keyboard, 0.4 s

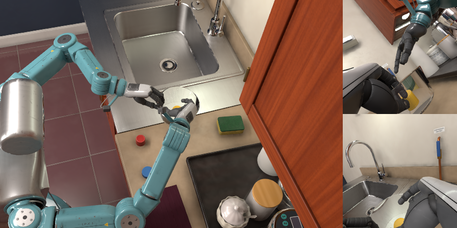R 90 1101 781, -41 58 70, 86 0 51, 37, tips 15 11 124, 15 82 126, 6 44 68. L 33 1165 820, 69 71 -13, -71 70 5, 0, tips 15 -40 124, 21 -57 124, 4 -54 125. Camera 1266, 6 83 56, 100 -7 0

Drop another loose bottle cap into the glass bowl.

R> a56 f14 s63 k2 e6 l1 z3 middle 0 0 5 L> x1
